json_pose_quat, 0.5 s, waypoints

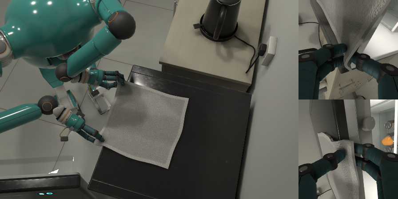R 587 -30 846, 73 49 -48, -40 -27 -88, 5, tips 0 -13 142, 12 10 143, -12 9 143. L 412 148 864, 34 80 -50, -19 -46 -87, 0, tips 0 7 140, 12 -10 143, -12 -10 143. Camera 1015 -43 1984, -39 21 -90, 48 88 0
{"right": {"position": [0.587, -0.030, 0.846], "rotation": [0.449, -0.759, 0.405, -0.239], "gripper": 0.005, "thumb": [0.000, -0.013, 0.142], "index": [0.012, 0.010, 0.143], "middle": [-0.012, 0.009, 0.143]}, "left": {"position": [0.412, 0.148, 0.864], "rotation": [0.489, -0.849, 0.169, -0.103], "gripper": 0.000, "thumb": [0.000, 0.007, 0.140], "index": [0.012, -0.010, 0.143], "middle": [-0.012, -0.010, 0.143]}}

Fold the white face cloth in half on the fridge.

{"right": {"position": [0.586, -0.030, 0.847], "rotation": [0.448, -0.760, 0.406, -0.238], "gripper": 0.000, "thumb": [0.000, -0.007, 0.141], "index": [0.012, 0.007, 0.144], "middle": [-0.012, 0.006, 0.144]}, "left": {"position": [0.412, 0.146, 0.864], "gripper": 0.008, "thumb": [0.000, 0.012, 0.144], "index": [0.012, -0.012, 0.145], "middle": [-0.012, -0.012, 0.145]}}
